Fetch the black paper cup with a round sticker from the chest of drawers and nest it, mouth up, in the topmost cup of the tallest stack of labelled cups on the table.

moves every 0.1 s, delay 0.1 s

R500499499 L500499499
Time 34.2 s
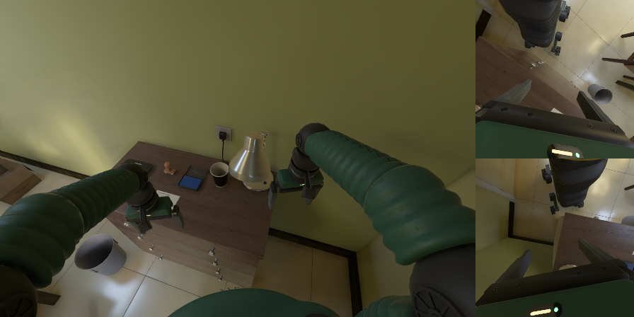C547 R540636326500600500401500488110e545544252 L437655316500600500401500489110e445546250 E493547

L501499500
L501499502501500500494
L504499509502501500500
L507500518504502499490
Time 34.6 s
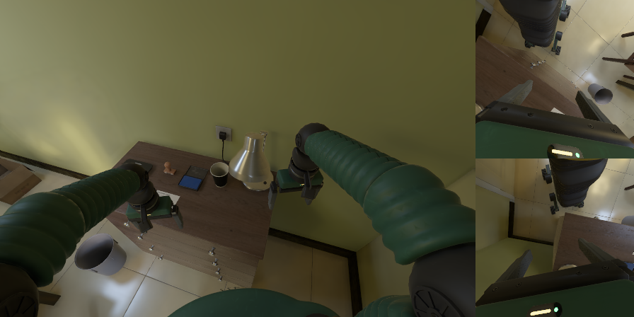C547 R540636326500600500401500488110e545544252 L438655319500600502401500489098e445546251 E493547

L511501530506503499500
L515502541507504499490
L518502548508504498500
L518503551510505498490
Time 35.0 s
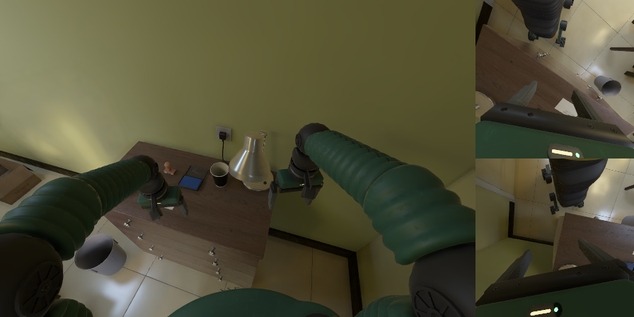C547 R540636326500600500401500488110e545544252 L444656334502600510400503494084e445549259 E493547

L519503552511505498500
L519502551511505498489
L519502551510505498500
L519503552510505498490
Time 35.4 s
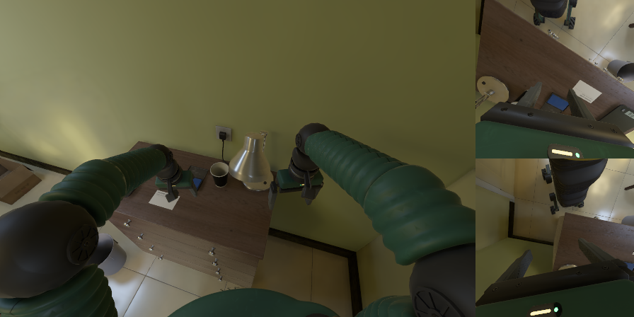C547 R540636326500600500401500488110e545544252 L452658355506597523400506502062e446555271 E493547

L519503553511505498500
L519504552511505499491
L519504551511505499500
L518504549510505498494
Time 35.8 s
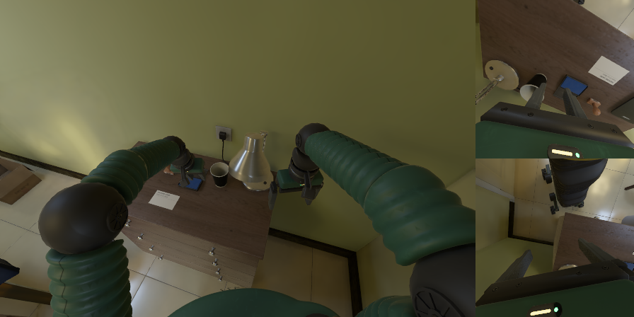C547 R540636326500600500401500488110e545544251 L461661380511592536401508511037e447563283 E493547

L515504542509504498500
L511505533508503499500
L508504521506502499500
R500498498 L504502510
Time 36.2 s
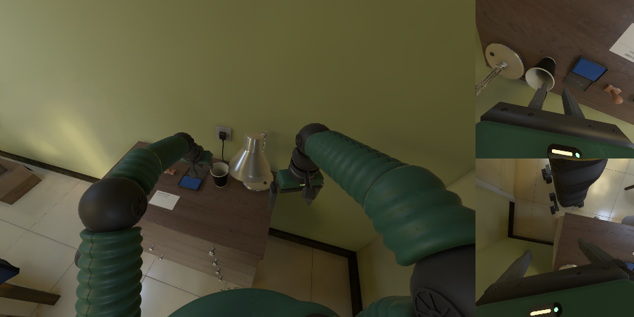C547 R540636326500600500401500488110e545544251 L466663391514589543402508516037e447571290 E493547

L501500503
L500499500
hold
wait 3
L499497498
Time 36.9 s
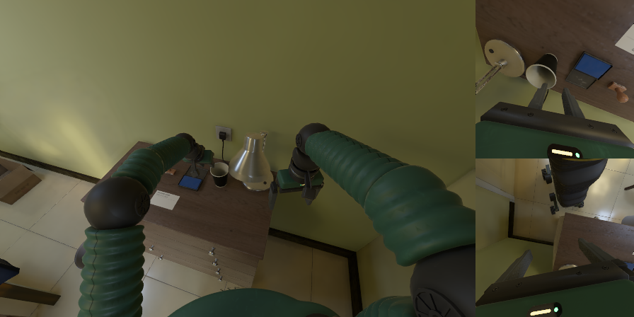C547 R540636326500600500401500488110e545544251 L466664393515589544402509516037e447572291 E493547

hold
hold
L500498498
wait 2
L500500499
L501504501
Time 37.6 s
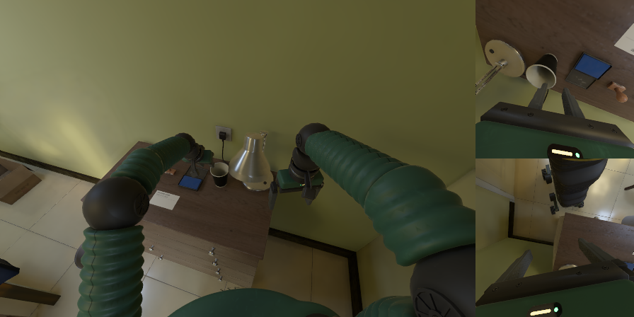C547 R540636326500600500401500488110e545544251 L466663392515589544402509516037e447572291 E493547

L502512504
L503519507501501500500
L503522509
L503522510
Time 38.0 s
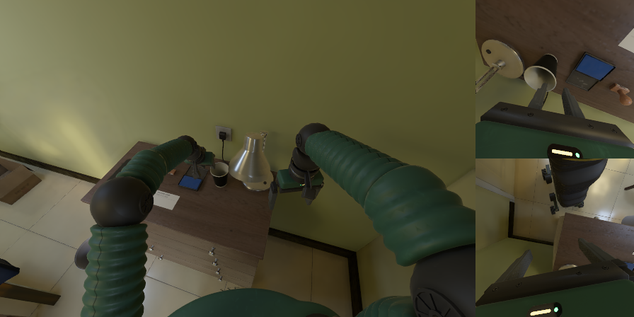C547 R540636326500600500401500488110e545544251 L467671395515588544402508517037e448577295 E493547

L502515507
L501507503
hold
hold
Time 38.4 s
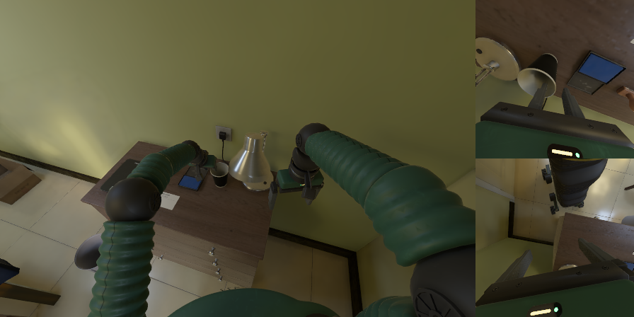C547 R540636326500600500401500488110e545544251 L468676398515588544402508517037e448581297 E493547

L500498498500500500463
hold
hold
hold
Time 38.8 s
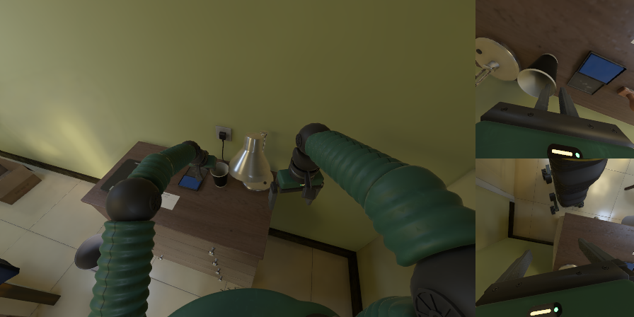C547 R540636326500600500401500488110e545544251 L468676398515588544402508517006e448581297 E493547

L500498499
hold
hold
hold
L500496499
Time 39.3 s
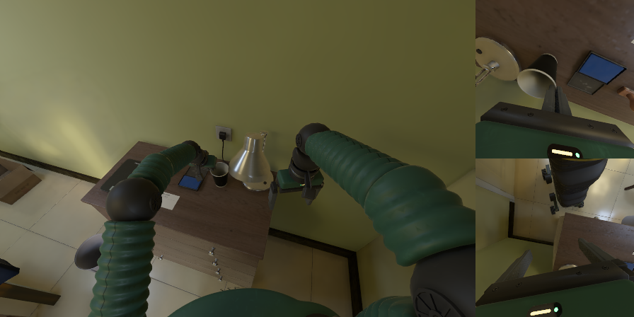C547 R540636326500600500401500488110e545544251 L468676398515588544402508517005e449581297 E493547

L499493499
L499484498500499500500
L499475498500498500500
L498463495500497500500
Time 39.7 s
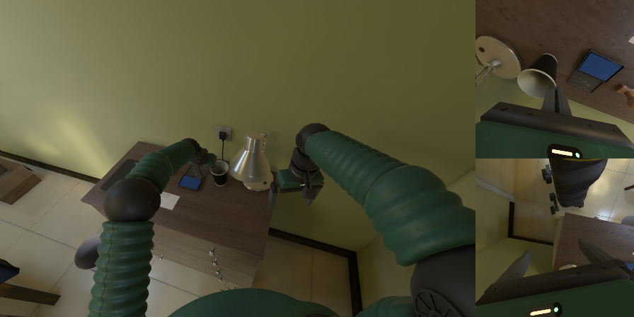C547 R540636326500600500401500488110e545544251 L468668397514588545401508515005e449578295 E493547

L495454492500496500500
L491449487500496500500
L488450483500496500500
L484453477500496500500
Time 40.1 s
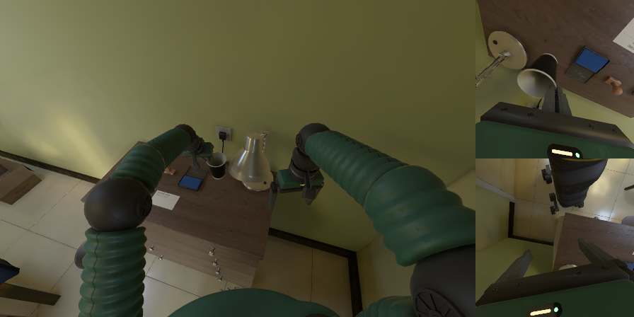C547 R540636326500600500401500488110e545544251 L465651393512588546401508510005e449567287 E493547

L481457472499496500500
L477462467499496500500
L475466464499496500500
L473469462499496500500
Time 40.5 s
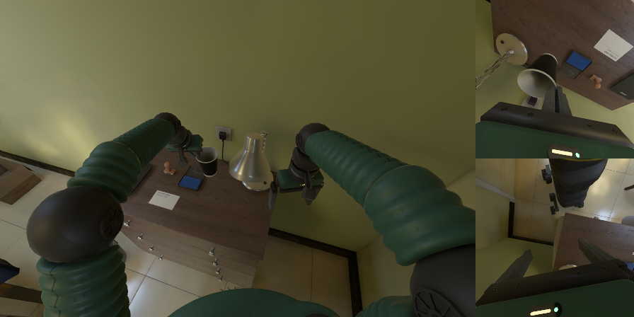C547 R540636326500600500401500488110e545544251 L455633379509588546400509503005e446556273 E493547

L473472461499496500500
L473473460500497500500
L472474459499497500500
L472473459499496500500
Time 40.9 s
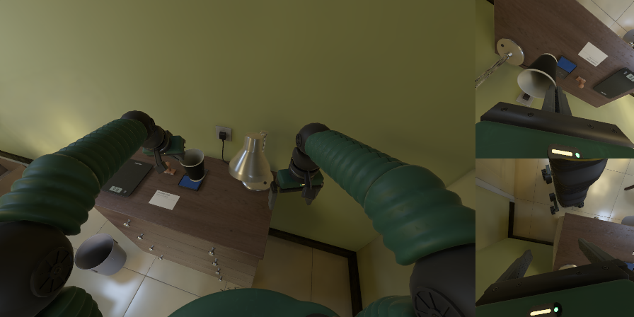C547 R540636326500600500401500488110e545544251 L443622363507588547400509498005e445548256 E493547

L473473460499496500500
L473473460499496500500
L473474460499496500500
L473474461499496500500
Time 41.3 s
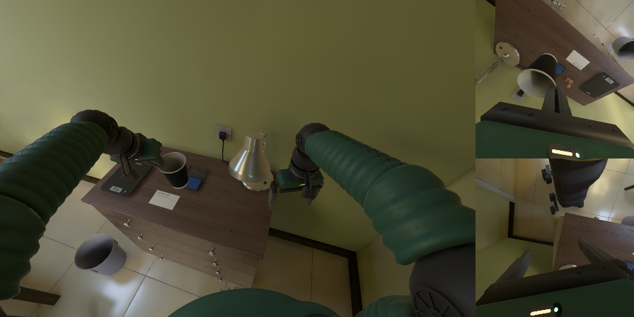C547 R540636326500600500401500488110e545544252 L432611347504588547401509492005e446544240 E493547

L474476463499496500500
L479480469499497500500
L484485476
L491490486500499501500
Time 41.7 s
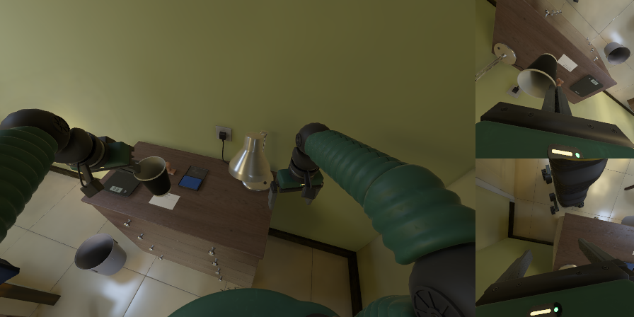C547 R540636326500600500401500488110e545544252 L424604336503588547401509489005e448544230 E493547

L495494493
L498497497500499500500
hold
hold
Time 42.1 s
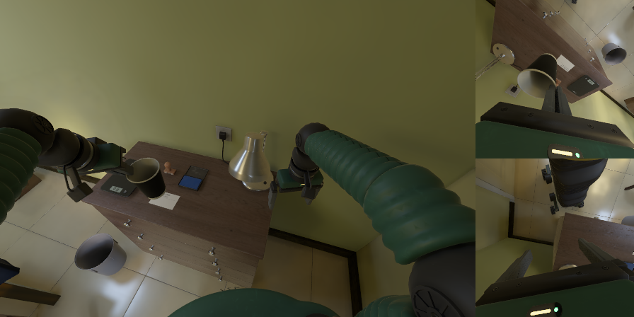C547 R540636326500600500401500488110e545544252 L423603335502588547401509488005e448544229 E493547

hold
hold
L501499499
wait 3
E506500
E525498
E553496
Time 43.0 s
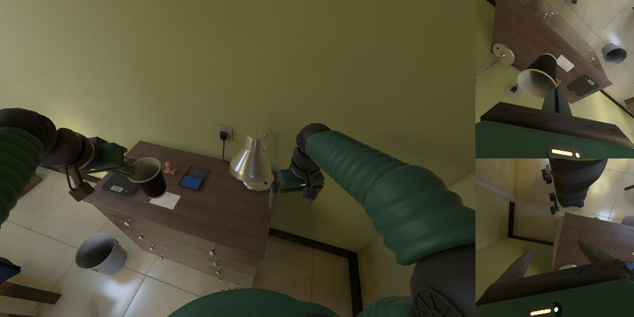C547 R543636325500600500400500491110e546544250 L426603337503588547401509491005e448544230 E494547

E584494
E613493
E636492
L500498499 E651490
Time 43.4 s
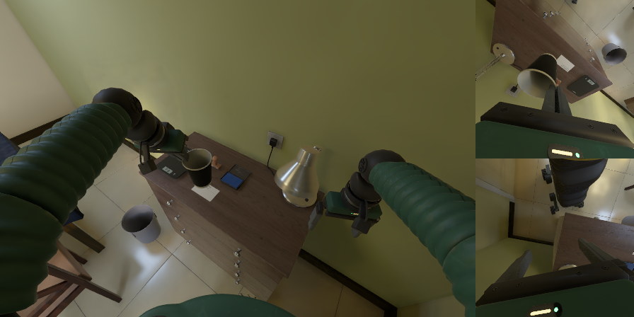C545 R579636297500600500406500534110e550545228 L478604357523588541406509533005e453544251 E519545

E657490
E654490
E642491
E622492
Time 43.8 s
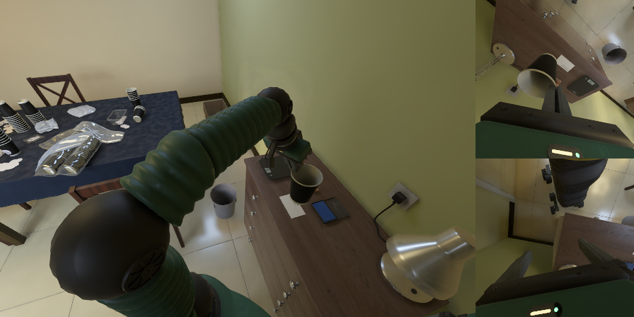C542 R603637231500600500447500585110e538546195 L561605341544588518447509584005e476545273 E557543

E594494
E561496
hold
hold
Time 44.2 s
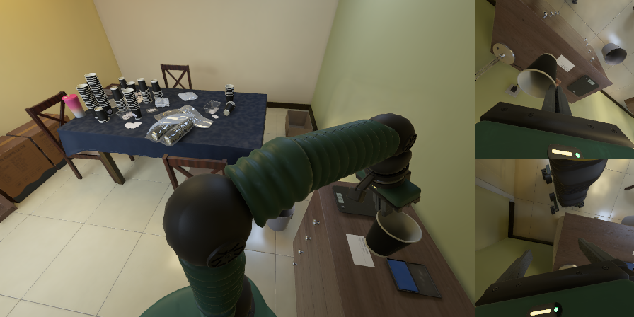C541 R598638197500600500478500598110e525546184 L594605314547588503477509597005e492546278 E577541

hold
hold
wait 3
B498502501
B491506505
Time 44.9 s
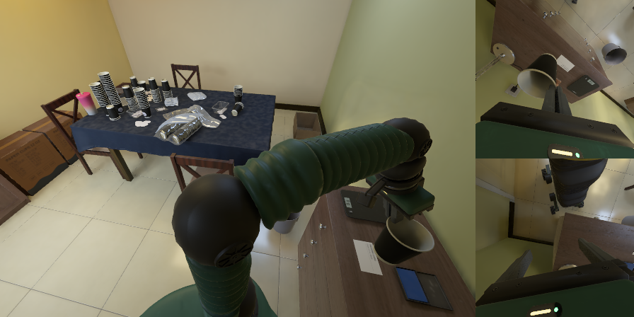C541 R598638195500600500479500598110e524546184 L595605312547588502479509597005e492546278 E577541

B482512509
B474518513
B466524517
B458528521
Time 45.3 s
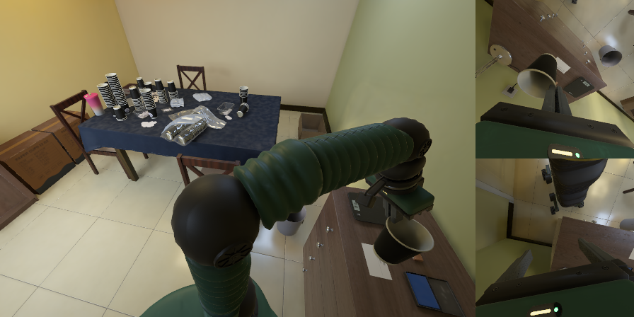C541 R597638196500600500479500598110e522546185 L595605313547588503479508597005e491546280 E577541

B453531524
B449534526
B446536527
B444536528
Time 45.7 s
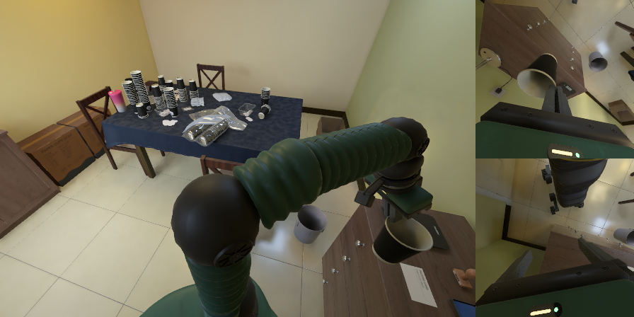C541 R597638196500600500479500598110e520546185 L595605313547588502479509597005e487546280 E577541

B444536528
B446535527
B449534526
B454531524
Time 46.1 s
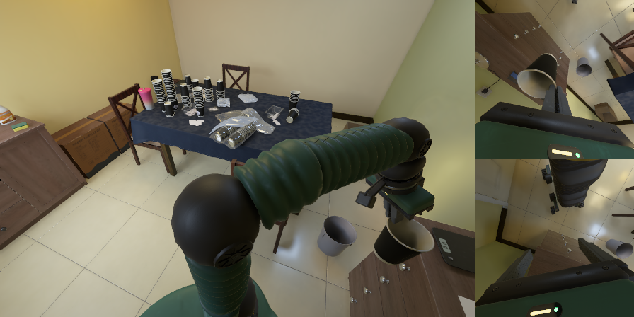C541 R598637195500600500479500598110e525546183 L596605312547588502479509597005e493546277 E577541

B460527520
B467522517
B474517513
B483512509
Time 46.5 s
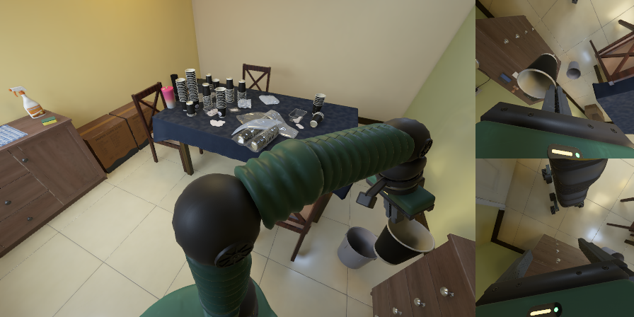C541 R598637194500600499479501598110e524546182 L596605312547588502479509597005e492545277 E577541

B492506504
B497504503
B495510506
B490520510
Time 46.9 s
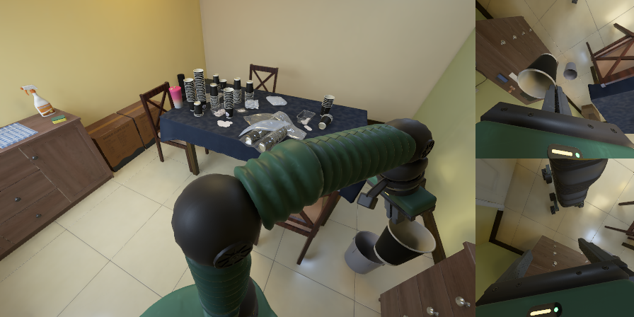C541 R598638195500600500479500598110e524546184 L596605312547588502479509597005e491546279 E577541

B484529515
B479537520
B475545524
B472550528
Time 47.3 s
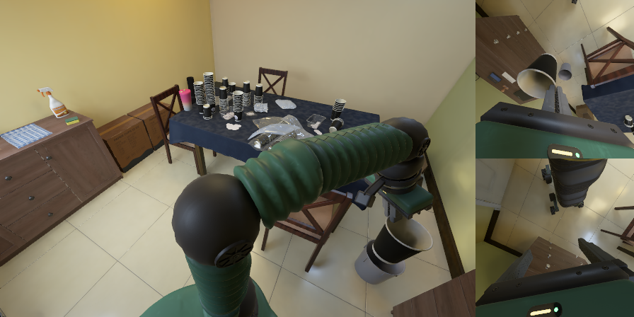C541 R597638197500600500479500598110e521546189 L595605314547588503479508597005e489546283 E577541

B469554530
B467556531
B467557532
B467556532
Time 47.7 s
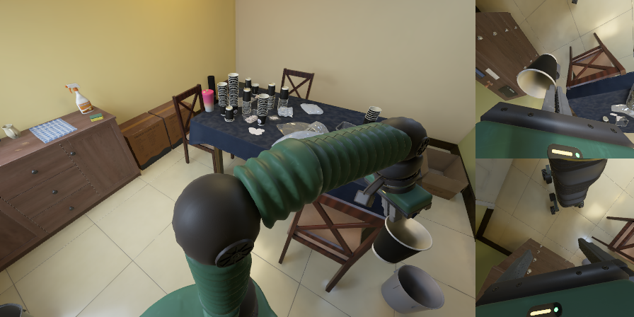C541 R597638195500600500479500598110e523546183 L595605313547588502479509597005e492546278 E577541

B468555531
B470552529
B473547527
B477541523
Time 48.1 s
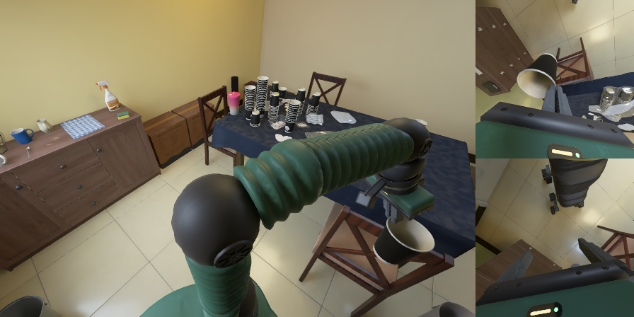C541 R598637195500600499479501598110e524546182 L596605312547588502479509597005e493545276 E577541

B481534519
B486525514
B491516509
B496507504
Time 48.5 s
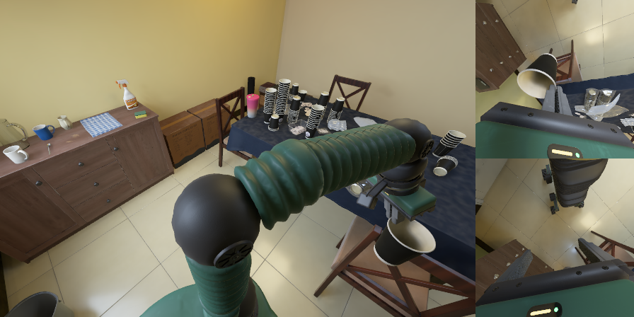C542 R598637194500600499479501598110e525546181 L596605311547588502479509597005e493545276 E577541

B500506503
B503513507
B505524512
B506535516
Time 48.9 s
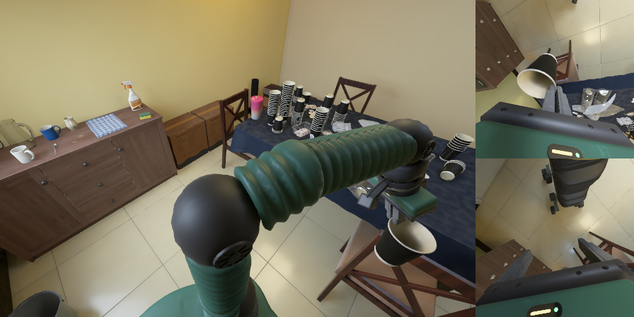C541 R598638196500600501479499598110e524546188 L596605313547588503479508597005e491546283 E577541

B507544521
B508552525
B509557528
B509561530
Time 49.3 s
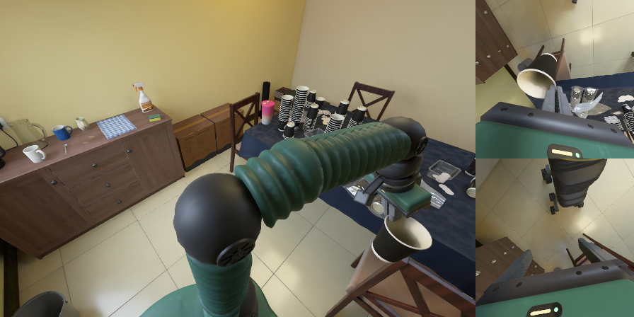C541 R597638197500600500479500598110e524546189 L595605314547588502479509597005e491546283 E577541

B509564532
B510565533
B510565533
B509563531
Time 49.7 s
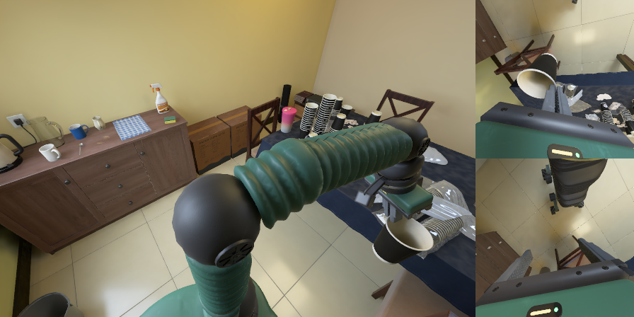C541 R598638196500600500479500598110e524546188 L595605313547588502479509597005e491546282 E577541

B508559529
B508553527
B508546523
B506538519
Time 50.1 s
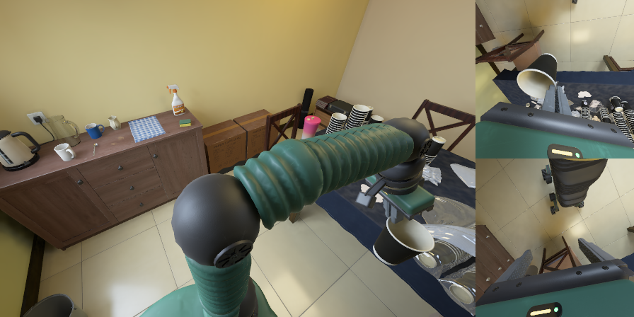C541 R598637195500600499479501598110e524546184 L595605312547588502479509597005e492545278 E577541

B504528514
B503518509
B502508504
B504504503
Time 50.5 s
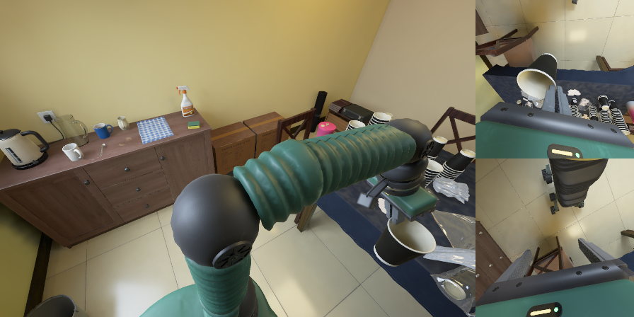C542 R598637193500600499479501598110e525546180 L596605310547588502479509597005e492545275 E577541

B510508506
B518517511
B525525516
B532531521
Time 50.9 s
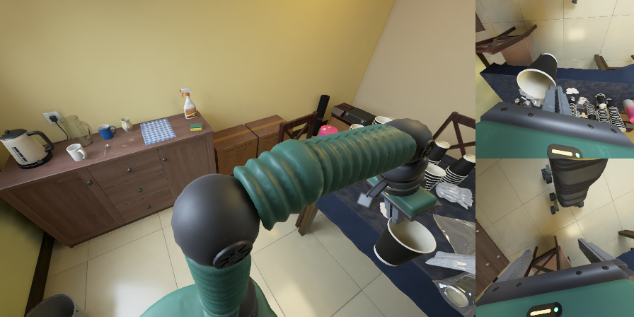C541 R598638197500600501479499598110e526546190 L596604313547588503479508597005e494546284 E577541

B538537524
B543541527
B545543530
B547544531
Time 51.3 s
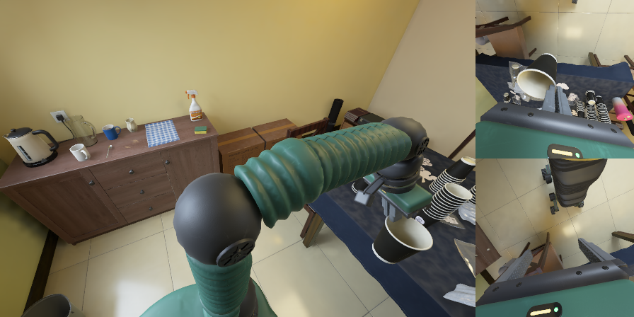C541 R598638196500600500479500598110e527546188 L595605314547588502479509597005e494546282 E577541

B548545531
B548546531
B546544530
B543541528
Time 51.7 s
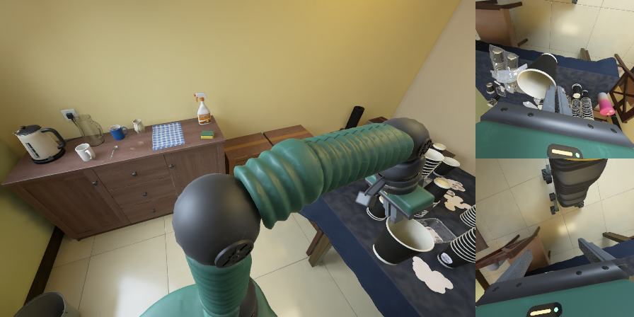C541 R597638195500600500479500598110e523546184 L595605312547588502479509597005e492546278 E577541

B539537526
B533532522
B527526518
B520519513
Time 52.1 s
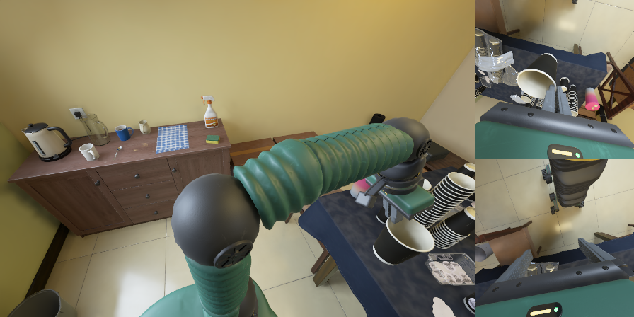C541 R597638195500600499479501598110e524546183 L595606312547588502479509597005e492545277 E577541

B513512508
B506505504
B506503501
B513506500
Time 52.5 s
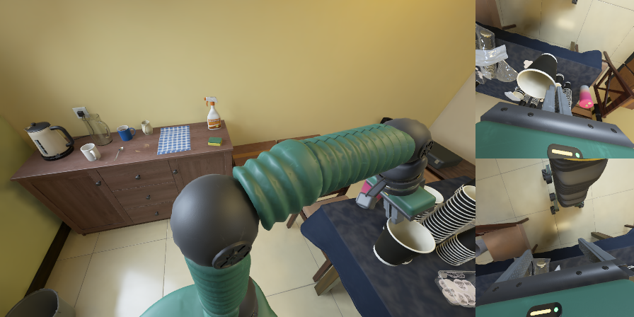C541 R598637194500600500479500598110e524546182 L595605311547588502479509597005e492545276 E577541

B523511500
B532516500
B540520500
B548524500
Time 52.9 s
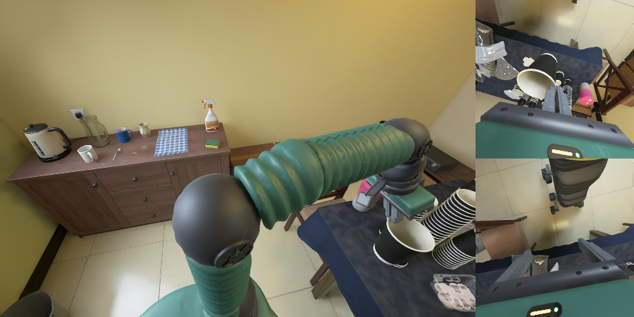C541 R598638196500600500479500598110e524546185 L596605313547588503479508597005e493546280 E577541

B553526500
B557527501
B559528501
B560529501
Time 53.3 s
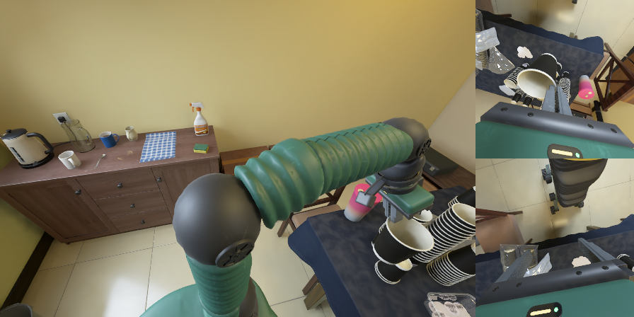C541 R598638195500600500479500598110e527546186 L596605313547588502479509597005e496546280 E577541

B560529500
B557527500
B553525501
B547523501
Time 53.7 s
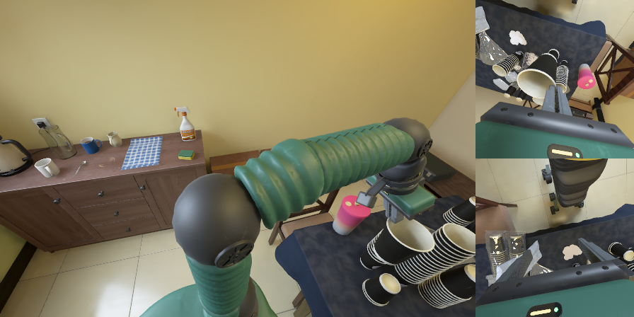C541 R597638195500600500479500598110e526546185 L595605312547588502479509597005e494545279 E577541

B540520500
B532516500
B524511500
B514506500
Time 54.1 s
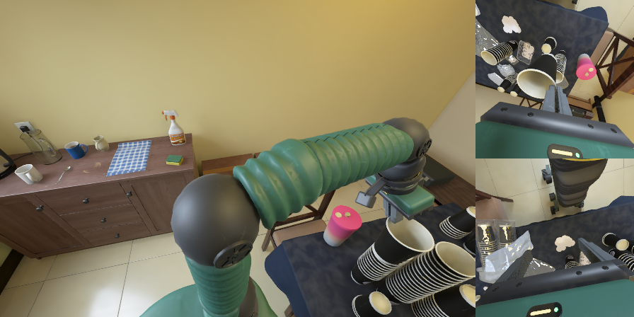C541 R597638195500600499479500598110e523546182 L595606312547588502479509597005e491545276 E577541

hold
hold
hold
hold
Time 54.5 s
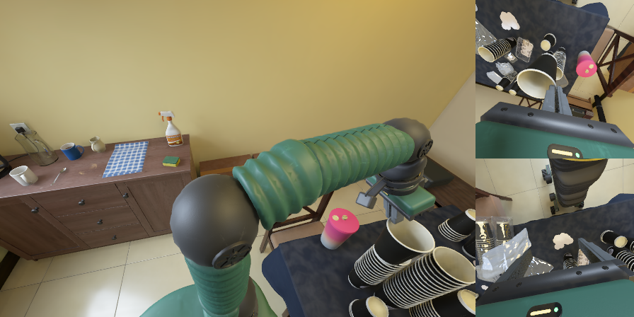C541 R597638195500600500479500598110e524546183 L595605312547588502479509597005e492546277 E577541

hold
L501500501
E490501
R498498499 E468503
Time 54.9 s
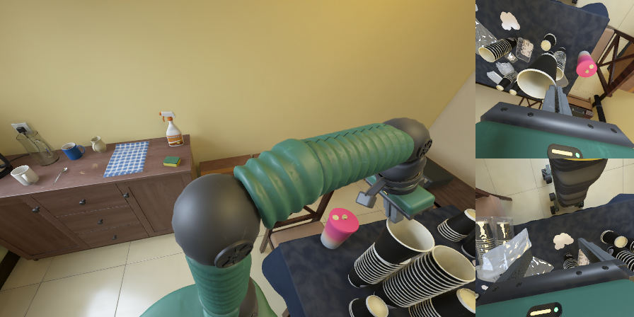C541 R598638196500600500478500598110e524546183 L595605313547588503478509597005e491545278 E577541

E436507
E403510
E376513
E358515
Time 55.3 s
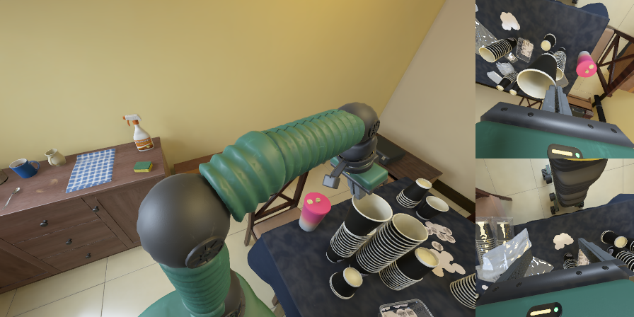C543 R603637225500600500452500588110e536545193 L567604337545588516452509587005e478545275 E561543

E350515
E354515
E369513
E394511
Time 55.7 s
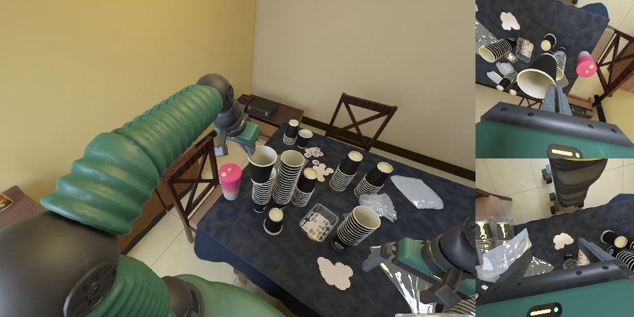C547 R580635296500600500407500536110e550544227 L481603357524588541407509535005e453543252 E520547

E427508
hold
hold
hold
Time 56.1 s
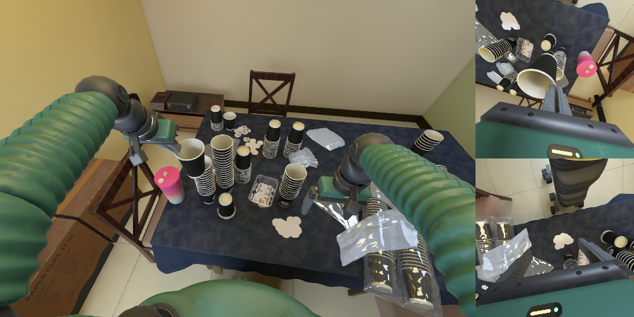C549 R562635314500600500401500512110e549543240 L450602350513588545401509512005e449543241 E506549

hold
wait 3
L500498500
L502497503
L506496511
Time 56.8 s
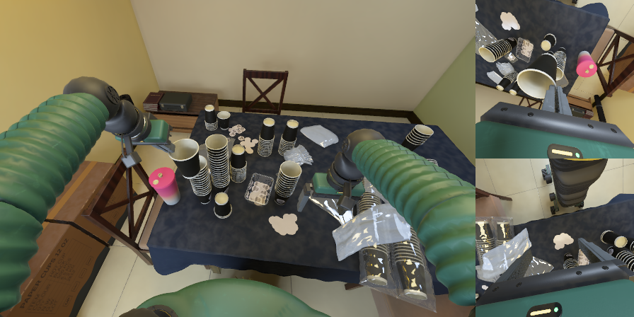C549 R561635315500600500401500511110e549543241 L449602350513588545401509510005e449543241 E506549

L510494520
L515493532501500501500
L519493540
L522496545
